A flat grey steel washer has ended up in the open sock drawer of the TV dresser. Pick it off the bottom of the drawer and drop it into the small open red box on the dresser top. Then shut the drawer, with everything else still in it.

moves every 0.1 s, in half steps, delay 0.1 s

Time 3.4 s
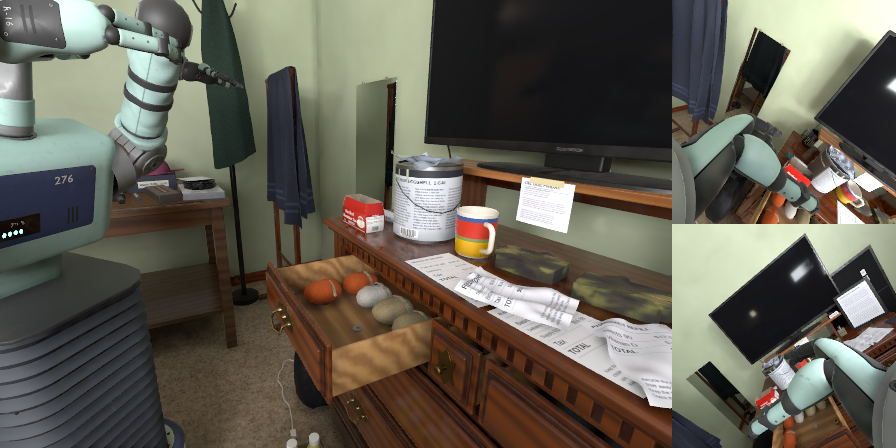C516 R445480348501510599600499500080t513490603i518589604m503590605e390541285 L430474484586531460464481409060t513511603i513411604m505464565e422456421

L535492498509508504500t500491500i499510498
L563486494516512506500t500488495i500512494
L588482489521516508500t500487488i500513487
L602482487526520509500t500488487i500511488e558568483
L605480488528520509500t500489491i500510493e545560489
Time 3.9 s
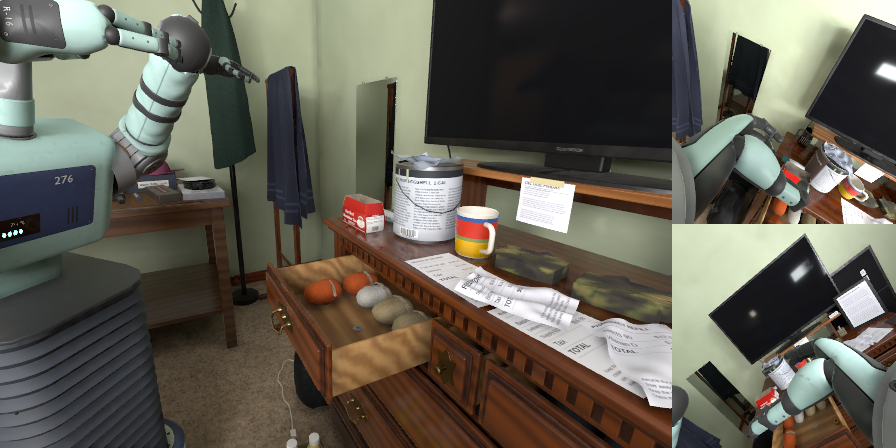C516 R446481348501510599600499499080t513490603i518589604m503590605e390541285 L447471482579542456455491411036t513495597i513428596m505463562e430465419

L602482487526520509500t500496499i500501500e544560495
L601486483526520509500t500492499i501507498m501500498
L596494480526522509500t500499499i500503500m500501500
L589506476526524511500i500502499e530550502
L579518471524526512500t500499498i500501500e516540489
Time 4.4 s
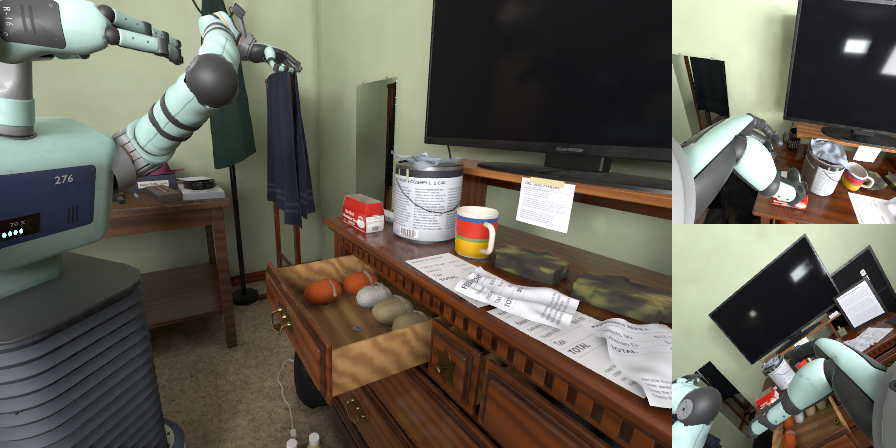C516 R446481348501510599600499499080t513490603i518589604m503590605e390541285 L475469477564562454438506422023t513486591i513437591m505463561e442480419

L567526464522526512500t500495498i501506498m500500499e516544489
L557536461522526512500t500499500i500501500m500500501e516546491
L549544461522526512500t500498500i500503500m501500500e510544485
L542554457520528513500t501501501i500497501m500500501e507546481
L535560455519528515500i500498500
